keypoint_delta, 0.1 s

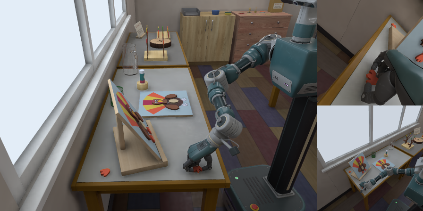R 141 684 640, -1 100 0, -99 -1 -14, 20, tips 16 22 106, 17 70 107, 6 44 72, -10 40 64, -22 39 58. Base. Camera 685, -1 51 86, 100 1 0

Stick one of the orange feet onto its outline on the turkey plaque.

R500481513485499499515499501t501506499i501494499m500500497r500500497l501500498 B500500500
